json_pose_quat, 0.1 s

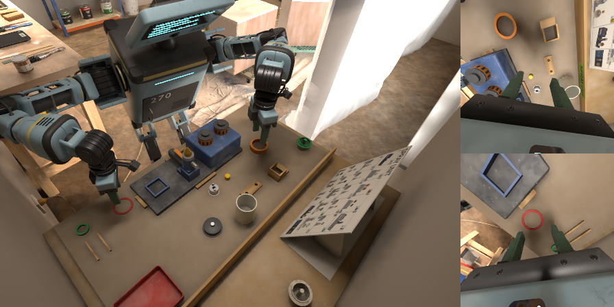R 456 -369 119, 1 0 -100, 94 -33 1, 53. L 578 98 236, 1 0 -100, 95 -31 1, 54. Base. Camera 1027 -373 835, -53 42 -74, 57 82 5
{"right": {"position": [0.456, -0.369, 0.119], "rotation": [0.002, 0.817, 0.577, 0.003], "gripper": 0.053}, "left": {"position": [0.578, 0.098, 0.236], "rotation": [0.002, 0.809, 0.587, 0.004], "gripper": 0.054}, "base": [0.000, 0.000, 0.000]}

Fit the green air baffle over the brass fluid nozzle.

{"right": {"position": [0.456, -0.408, 0.103], "rotation": [0.002, 0.862, 0.507, 0.003], "gripper": 0.057}, "left": {"position": [0.578, 0.098, 0.235]}}
